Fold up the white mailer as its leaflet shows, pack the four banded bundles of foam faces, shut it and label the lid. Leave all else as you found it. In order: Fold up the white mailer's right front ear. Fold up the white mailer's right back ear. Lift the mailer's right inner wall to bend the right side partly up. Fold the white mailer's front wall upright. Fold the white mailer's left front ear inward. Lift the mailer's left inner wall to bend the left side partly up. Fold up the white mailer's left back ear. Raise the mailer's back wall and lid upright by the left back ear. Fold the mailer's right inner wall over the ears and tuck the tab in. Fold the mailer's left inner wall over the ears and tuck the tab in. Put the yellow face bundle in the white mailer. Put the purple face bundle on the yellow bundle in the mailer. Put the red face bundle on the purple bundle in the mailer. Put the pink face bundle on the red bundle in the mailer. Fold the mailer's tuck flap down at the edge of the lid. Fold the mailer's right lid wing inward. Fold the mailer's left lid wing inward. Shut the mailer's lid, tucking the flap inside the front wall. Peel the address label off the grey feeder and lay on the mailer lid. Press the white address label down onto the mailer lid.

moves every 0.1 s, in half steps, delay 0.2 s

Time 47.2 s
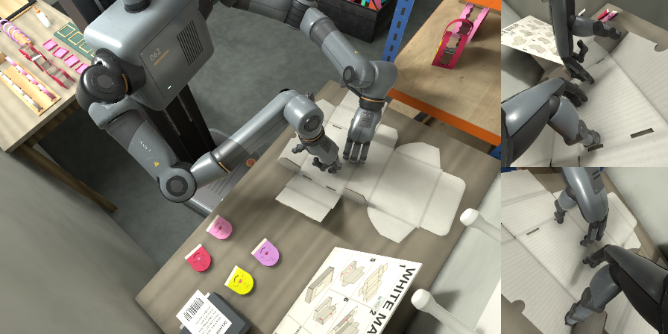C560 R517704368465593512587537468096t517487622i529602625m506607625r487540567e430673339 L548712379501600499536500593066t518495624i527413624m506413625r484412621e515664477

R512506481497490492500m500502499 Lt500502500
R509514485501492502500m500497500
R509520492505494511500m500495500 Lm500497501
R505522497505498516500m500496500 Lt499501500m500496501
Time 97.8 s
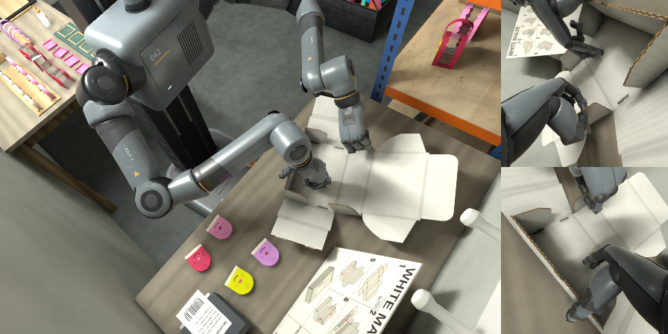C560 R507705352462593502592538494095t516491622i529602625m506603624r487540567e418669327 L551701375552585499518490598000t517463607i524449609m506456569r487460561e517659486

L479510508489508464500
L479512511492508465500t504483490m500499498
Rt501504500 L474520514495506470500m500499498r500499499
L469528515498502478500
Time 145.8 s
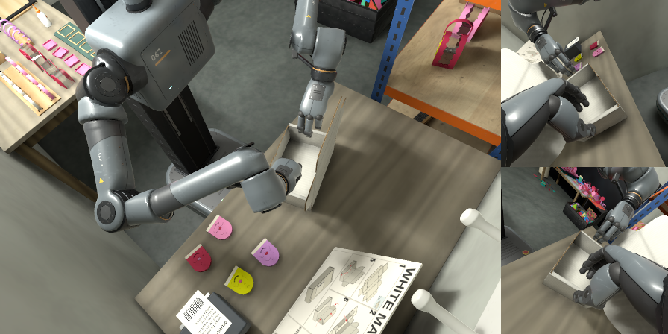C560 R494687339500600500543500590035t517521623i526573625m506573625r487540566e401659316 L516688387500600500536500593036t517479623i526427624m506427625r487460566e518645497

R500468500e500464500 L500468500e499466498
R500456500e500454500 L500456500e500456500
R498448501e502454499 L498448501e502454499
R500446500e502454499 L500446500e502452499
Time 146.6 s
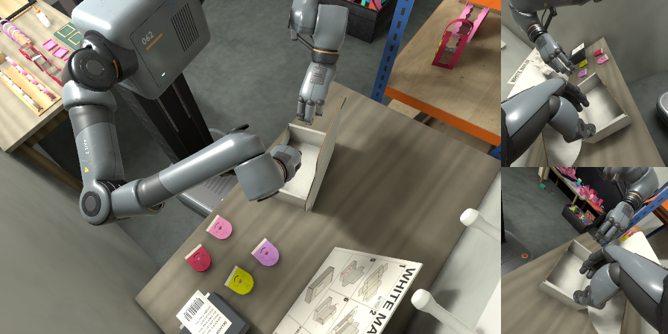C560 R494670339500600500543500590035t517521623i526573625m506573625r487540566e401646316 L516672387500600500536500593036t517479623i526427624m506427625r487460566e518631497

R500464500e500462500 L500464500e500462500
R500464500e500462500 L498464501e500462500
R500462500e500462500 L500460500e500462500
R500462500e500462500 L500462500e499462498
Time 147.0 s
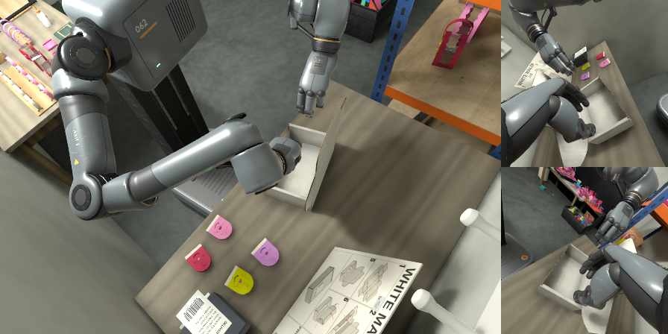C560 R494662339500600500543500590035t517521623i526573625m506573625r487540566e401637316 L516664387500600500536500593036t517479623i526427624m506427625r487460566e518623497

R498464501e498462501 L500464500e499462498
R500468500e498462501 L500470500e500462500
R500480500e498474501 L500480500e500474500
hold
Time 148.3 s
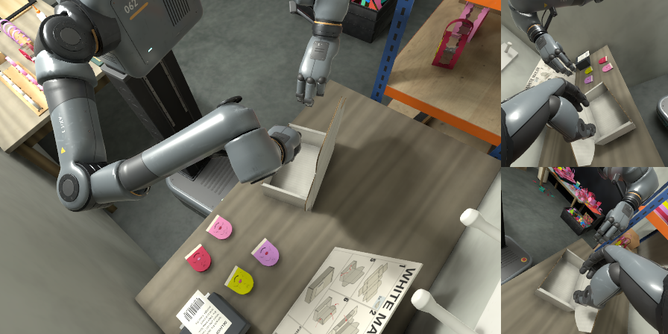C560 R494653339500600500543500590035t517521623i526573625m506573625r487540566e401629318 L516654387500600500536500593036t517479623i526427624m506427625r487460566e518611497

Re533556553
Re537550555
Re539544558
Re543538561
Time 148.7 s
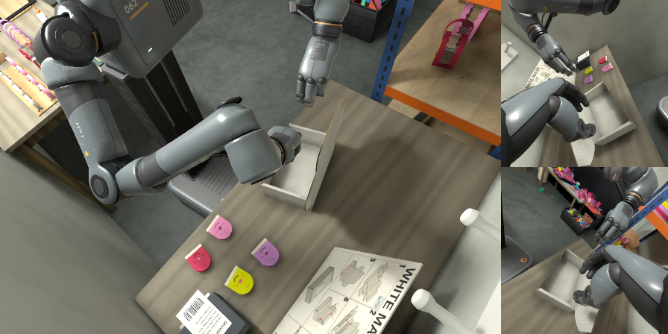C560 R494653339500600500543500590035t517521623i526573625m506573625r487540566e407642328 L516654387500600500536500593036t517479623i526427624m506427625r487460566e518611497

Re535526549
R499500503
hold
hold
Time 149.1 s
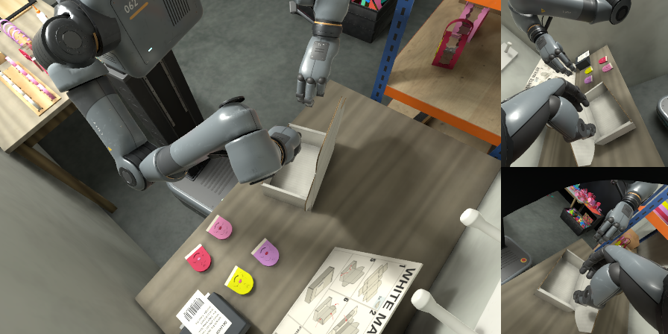C560 R494653339500600500543500590035t517521623i526573625m506573625r487540566e415650340 L516654387500600500536500593036t517479623i526427624m506427625r487460566e518611497

hold
R499500498t500499500 L500500500500498500500m500501500
R494506490500508500500t500494500i501506500m500506500e482500490 L499506506500492500500t500495500i500504500m500505500
R488514477500520500500t500488500i501511500m500512500e461500480 L497512511500482500500
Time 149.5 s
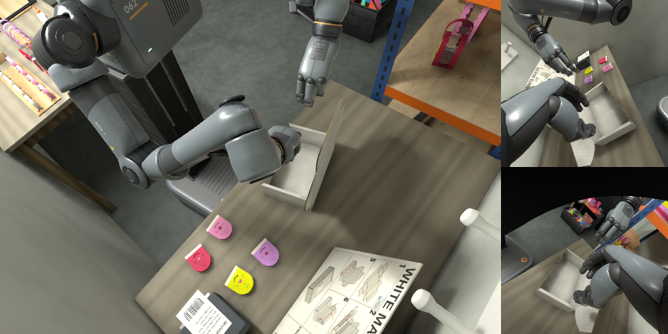C560 R494653339500600500543500590035t517521623i526573625m506573625r487540566e416650341 L516654387500600500536500593036t517479623i526427624m506427625r487460566e518611497

R482520467500530500500t500484500i502516500m500516500e441500471 L495516518500472500500i500504500m500504500
R476524461500534500500t500482500i502517500m500517500e430496468 L494520520502466499500t500499500i500499500m500501500
R474526459500536500500t500483500i502516500m500516500e429498476 L494522520500464500500t500496499i500502500m500503499r500500499
R473528458499538498500e439506493 L495524522500464500500t500501500i500499500m500501500r500500501
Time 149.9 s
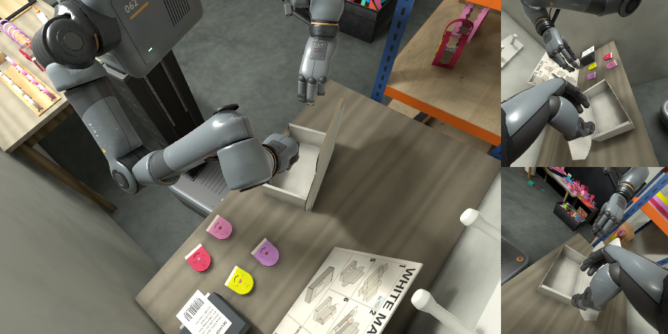C560 R491655335500600500554500584056t517511623i527583625m506584625r487540566e408650337 L515657389500600500524500597027t517475623i526431624m506432625r487460566e517611501

R476528458500538500500 L495524522500464500500t500498500i500502500m500502500r500500499
R476528458500538500500 L495522522500464500500t500501501m500499501r500500501
R476526458498536501500 L497522521500464500500t500499500i500501500m500501500
R473528458498536501500 L497524521500464500500t500501500i500501500m500499500
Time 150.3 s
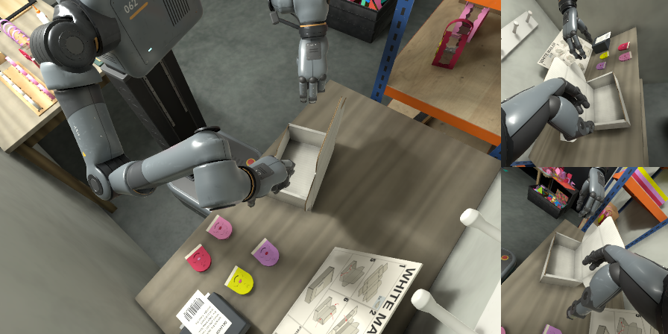C560 R486661326500600500575500566089t517494623i528599625m506599625r487540566e395651334 L514662394500600500497500600025t517474623i526431624m506433624r487460567e513613508

R475528457500538500500 L495524522500464500500
R475528457500538500500 L495522522500464500500
R476526458497536499500 L495522522500462500500
R474528459497536499500 L497522521500462500500
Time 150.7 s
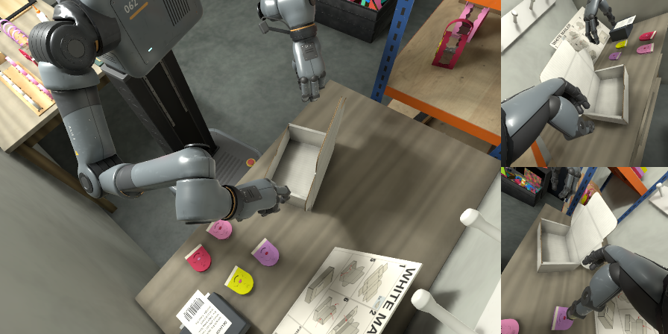C560 R481667317500600500590500543089t517494623i528599625m506599625r487540566e387654338 L513667398500600500471500596025t517474623i525432624m506433625r487460567e509617512

R474528459500538500500 L496522519500464500500
R475528457500538500500 L497522521500464500500
R476528458498536501500 L497522521500464500500
R476528458498538501500 L497522521500466500500
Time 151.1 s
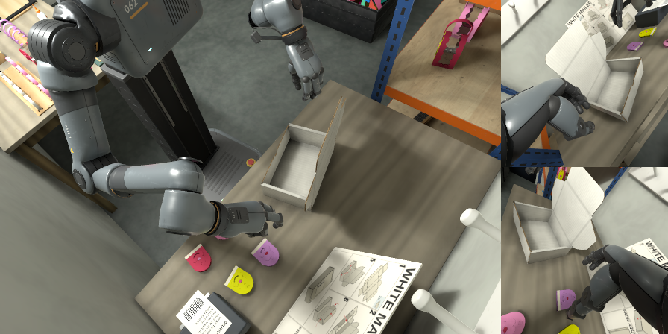C560 R476673308500600500599500516089t517494623i528599625m506599625r487540566e380657342 L512671403500600500445500584025t517474623i525432624m506433625r487460567e505623515

R476526458500538500500 L496518517500472500500
R476526458500536500500 L497514514502478499500
R476530458498536501500e496514524 L498512508502484499500
R475532457498538501500 L499508506500488500500
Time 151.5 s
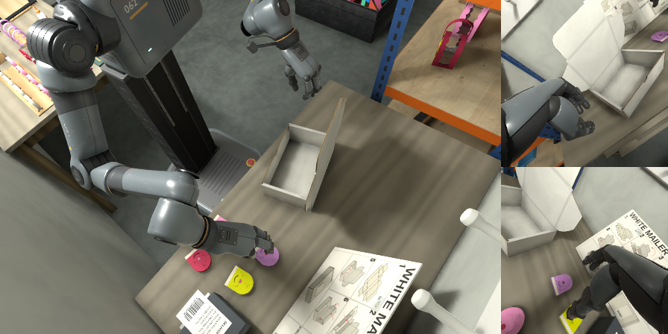C560 R471679298500600500599500488089t517494623i528599625m506599625r487540566e377659346 L511676407500600500427500568025t517474623i525432624m506433625r487460567e501629515

R476536458498538501500
R476546461498534501500 L499500503
R483554473500524500500
R491554486500512500500 L500500500
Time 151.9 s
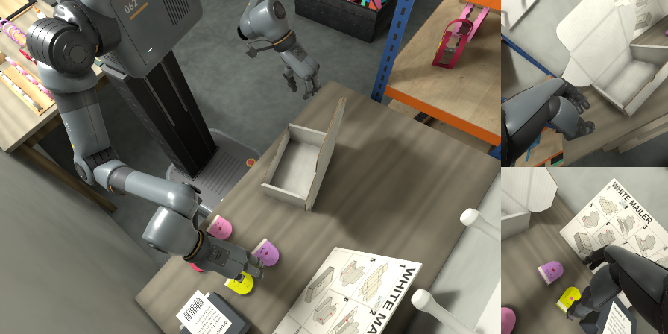C560 R465686289499600500592501461089t517494623i528599625m506599625r487540566e376662350 L511678409500600500421500561025t517474623i525432624m506433625r487460567e500632515

R498544497
R500532500
R500516500497500499500
hold
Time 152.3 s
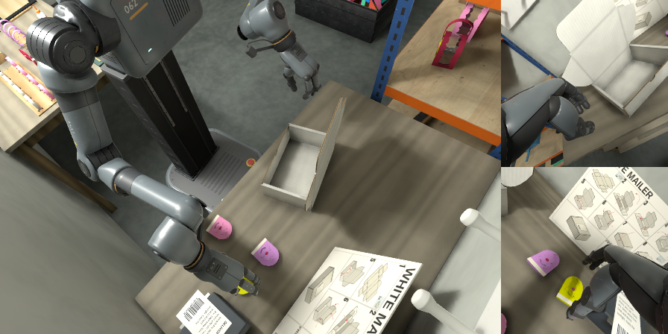C560 R463697285499600501587501450089t517494623i528599625m506599625r487540566e376663354 L511678409500600500421500561025t517474623i525432624m506433625r487460567e500632515

hold
hold
R500518496t500501500i500499500m500499500
R499536491t500505501m500498500
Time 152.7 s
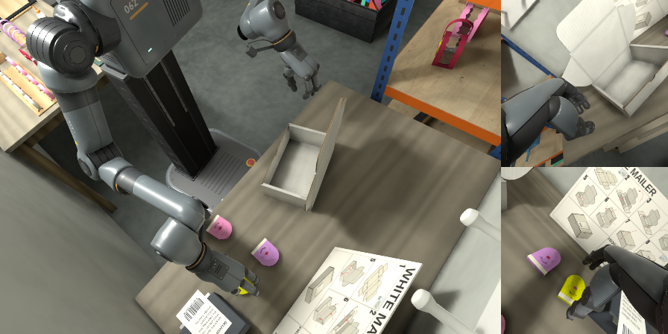C560 R463699285499600500587500450089t517494623i528599625m506599625r487540566e376664355 L511678409500600500421500561025t517474623i525432624m506433625r487460567e500632515

R500542493t500501500m500499500
R500540496
R499532498
R498524501
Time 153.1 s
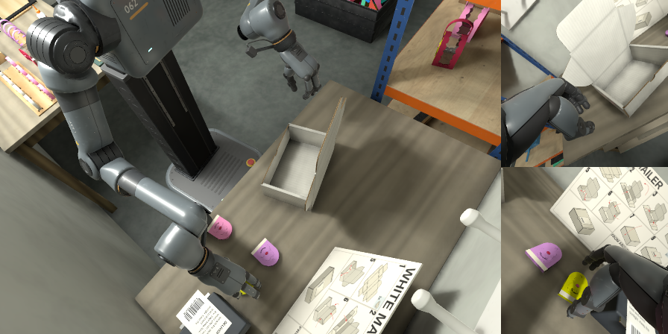C560 R463705284499600500587500450085t517496624i528598625m506598625r487540566e376664355 L511678409500600500421500561025t517474623i525432624m506433625r487460567e500632515

hold
hold
R500500500
hold
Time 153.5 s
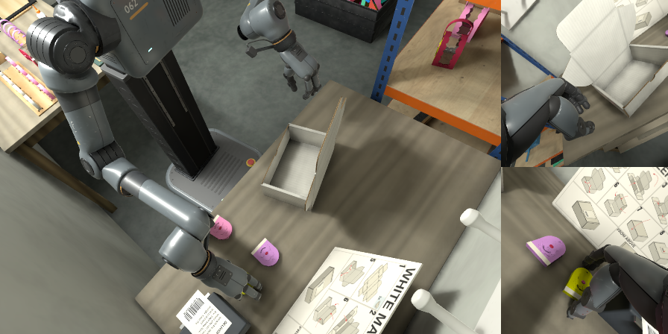C560 R463710284499600500587500450087t517495623i528598625m506598625r487540566e377664355 L511678409500600500421500561025t517474623i525432624m506433625r487460567e500632515

Rt500503500i500499500m500497500
Rt500509500i499493500m500492500
Rt500512500i499490500m500488500
Rt500512500i499490499m500488500
Rt500505500i499490499m500494500
Rt501500500i500496500m500500499
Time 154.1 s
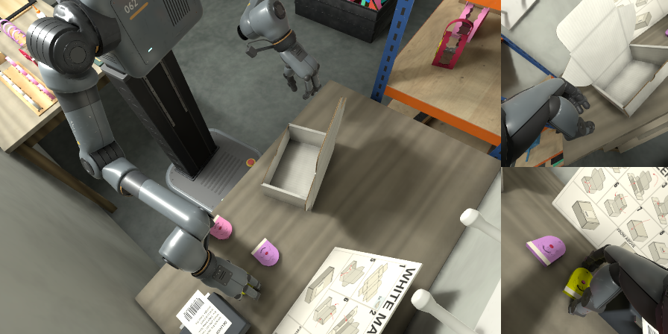C560 R463710284500600499587500450072t517503624i528592625m506591625r487540566e377664356 L511678409500600500421500561025t517474623i525432624m506433625r487460567e500632515

Rt500502500i500500501m500499500
Rt500507500i500499500m500498500r500500499
Rt500511500i500496500m500495500r500500497
Rt500511500i500495500
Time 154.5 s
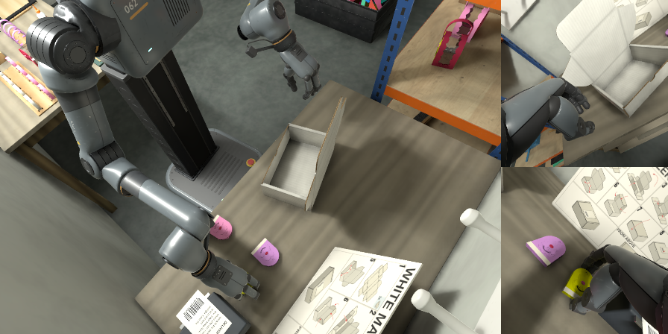C560 R463710284500600500587500450064t517506624i527586625m506587624r487540566e377664356 L511678409500600500421500561025t517474623i525432624m506433625r487460567e500632515

Rt501511500i500494500m500493499r500500497
Rr500500497
hold
Rr500500497
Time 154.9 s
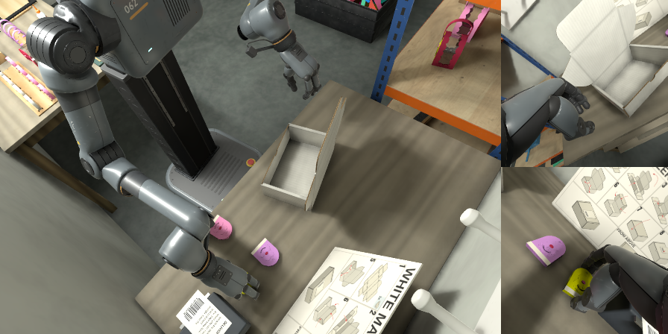C560 R463710284500600500587500450060t517509624i527585625m506586625r487540563e377664356 L511678409500600500421500561025t517474623i525432624m506433625r487460567e500632515

Rt500511499i500495499r500500497
hold
Ri500495500m500494500r500501498
hold
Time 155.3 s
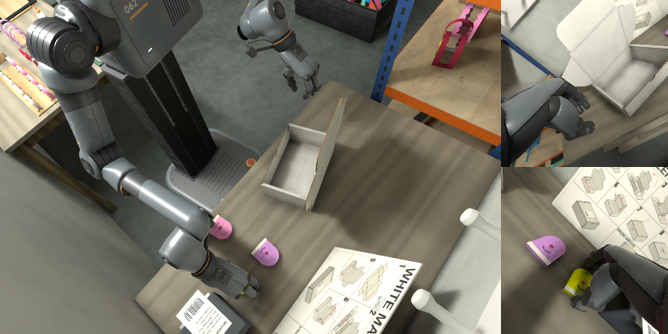C560 R463710284500600500587500450057t517511624i527584625m506584624r487540560e377664356 L511678409500600500421500561025t517474623i525432624m506433625r487460567e500632515

hold
Rt501507500m500495499r500501499
Rt501505500i500497500m500497499
Rt500504500i500498500r500501499
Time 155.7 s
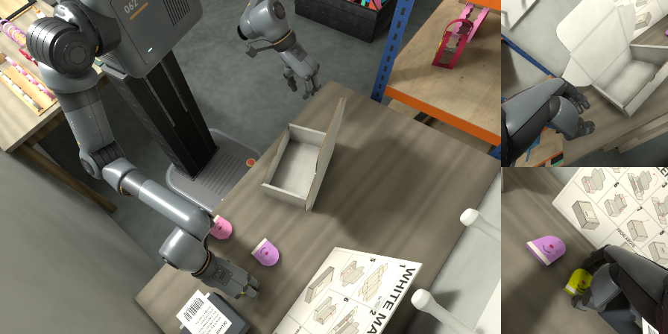C560 R463710283500600500587500450054t517512624i527583625m506583625r487541558e377664356 L511678409500600500421500561025t517474623i525432624m506433625r487460567e500632515

R500496500t500503500i500499500m500499500r500500501
R500484500t500502500r500500502
R500470500
R500454500t500504500i500498500m500497500r500500502
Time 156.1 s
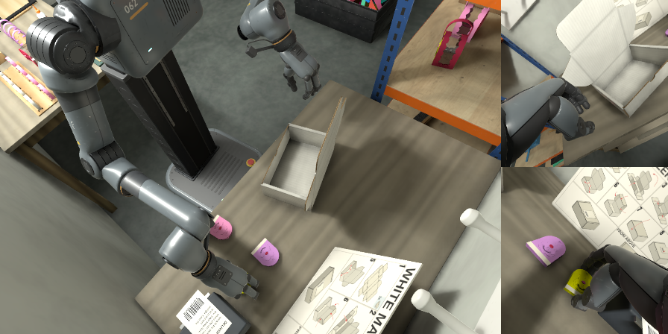C560 R463710284500600500587500450054t517512624i527582625m506582624r487542557e377664355 L511678409500600500421500561025t517474623i525432624m506433625r487460567e500632515

R500444500t500505500m500496500
R500452500i500497500
R500466500
R500482500i500498500
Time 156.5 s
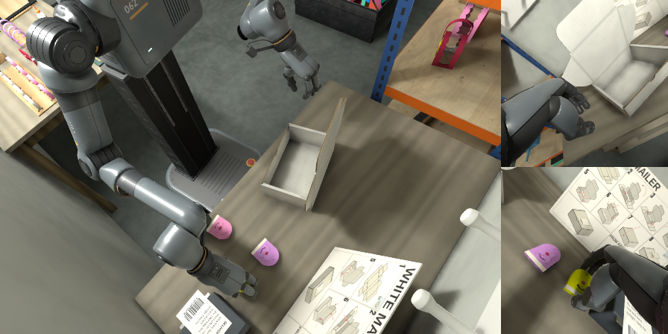C560 R463701284500600499587500450054t517512624i527582625m506582625r487542560e376663354 L511678409500600500421500561025t517474623i525432624m506433625r487460567e500632515

Rm500498500
R500500500t500504500i500499500r500499501
hold
R500496500t500503500m500498499r500499501
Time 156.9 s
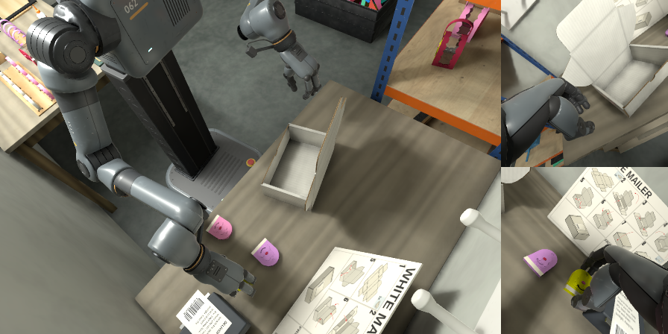C560 R463696284500600499587500450054t517511624i527582625m506582625r487542560e376663353 L511678409500600500421500561025t517474623i525432624m506433625r487460567e500632515

R504478507500496500500r500500501
R510460515500490500500r500500501
R521464534500480500500t500504500
R529478550498470501500t500505500i500498500m500497500
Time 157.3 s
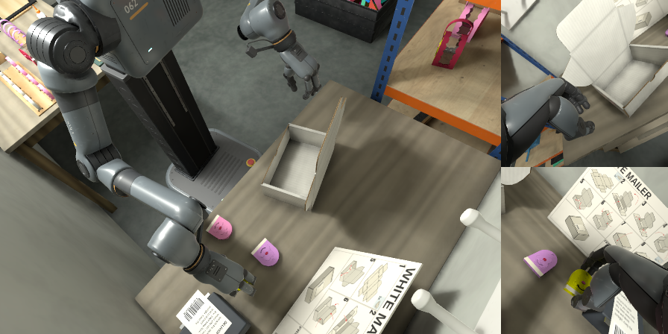C560 R463695284499600500587500451054t517511624i527582625m506582624r487541561e376663352 L511678409500600500421500561025t517474623i525432624m506433625r487460567e500632515

R536486560497464499500t500506500r500500499
R537490562497462499500
R536492560500464500500e510500496
R536490560500464500500
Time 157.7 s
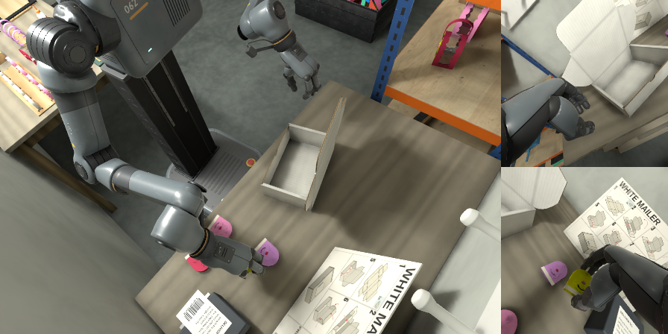C560 R469689294500600498595500470054t516512624i527582625m506582625r487541561e375662351 L511678409500600500421500561025t517474623i525432624m506433625r487460567e500632515

R535490560497462499500
R536490560497462499500t500504500
R533490560500464500500
R533490560500464500500
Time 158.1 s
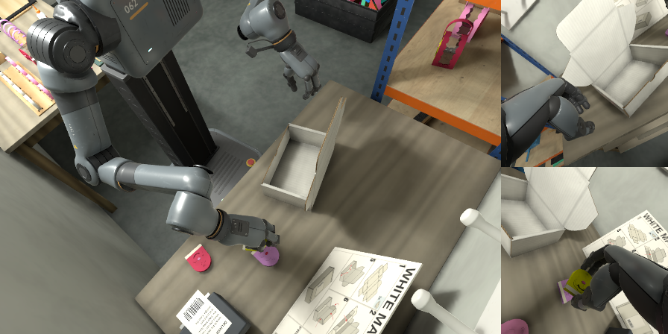C560 R477687307500600496600500497053t516512624i527582625m506582625r487541561e377661349 L511678409500600500421500561025t517474623i525432624m506433625r487460567e500632515

R535490560497464499500m500498500
R537490562497464499500
R538490568499464498500r500500501
R540492572500464500500
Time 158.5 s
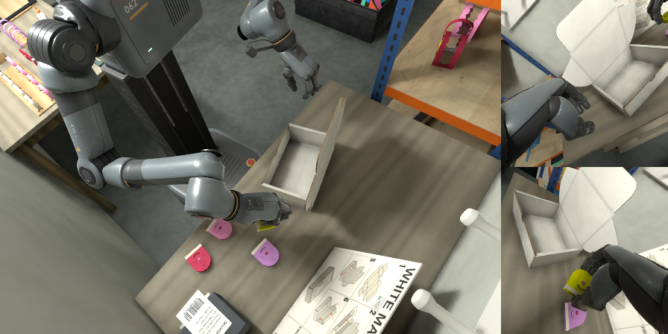C560 R484685320501600494597500524054t516512624i527582625m506582625r487541561e381660346 L511678409500600500421500561025t517474623i525432624m506433625r487460567e500632515

R544496581500470500500e543502504
R546498589500476500500e543508513
R548502595499486498500e541510519
R546508596e538512526
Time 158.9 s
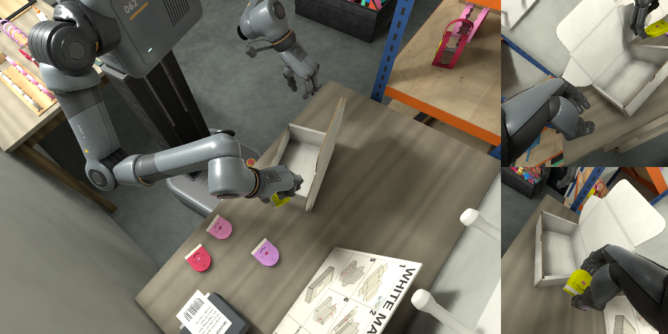C560 R491683333503600494589500546054t516512624i527582625m506582625r487541561e389660345 L511678409500600500421500561025t517475623i525432624m506433625r487460567e500632515

R543520591500498500500e534512531
R537538578
R524568549
R510588520 L499500498
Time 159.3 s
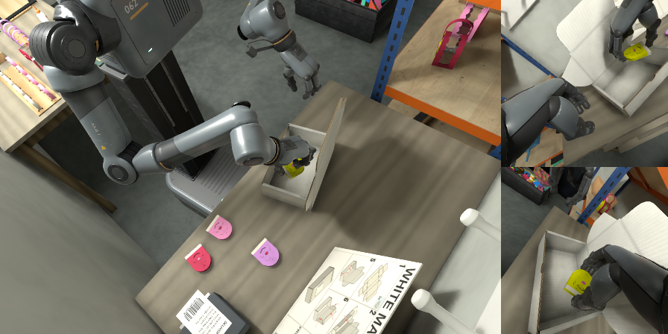C560 R502686356503600493584501554054t516512624i527582625m506582625r487541562e397662350 L511678409500600500421500561025t517474623i525432624m506433625r487460567e500632515

R502584503
R499566498
R499546498
R500532500
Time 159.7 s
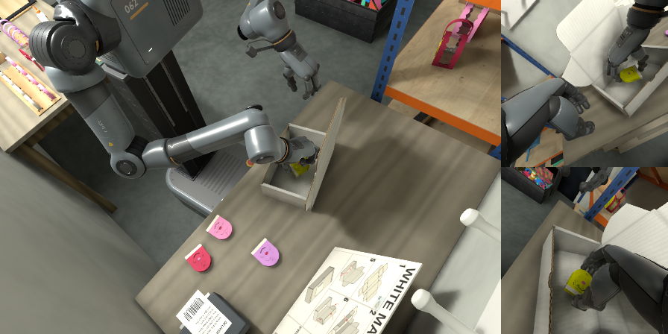C560 R506702362503600493584501554054t516512624i527582625m506582625r487541562e398664355 L511678409500600500421500561025t517474623i525432624m506433625r487460567e500632515

R501514502
hold
L500500500
hold
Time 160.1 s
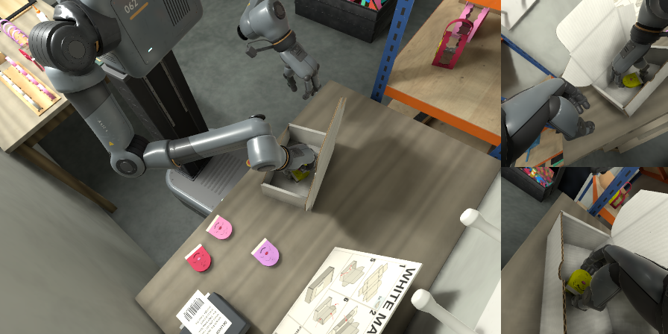C560 R506709362503600494584501554054t516512624i527582625m506582625r487541562e397665356 L511678409500600500421500561025t517474623i525432624m506433625r487460567e500632515

Rt501503500i500499500
Rt500501500m500499500
Rt500499500i500501500m500501500
Rt500499500i500502500m500502500
Rt500498500i500502500m500502500
Rt500497500i500503500m500503500
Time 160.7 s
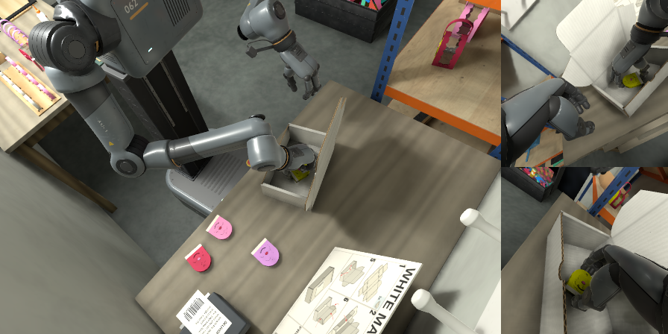C560 R506709362504600494584500554056t516510624i527583625m506583625r487541562e397665356 L511678409500600500421500561025t517474623i525432624m506433625r487460567e500632515

Rt500494500i501506500m500506500r500500501
Rt500489500i501511500m500511500r500499503
Ri501509500r500499504
hold
Rr500500502
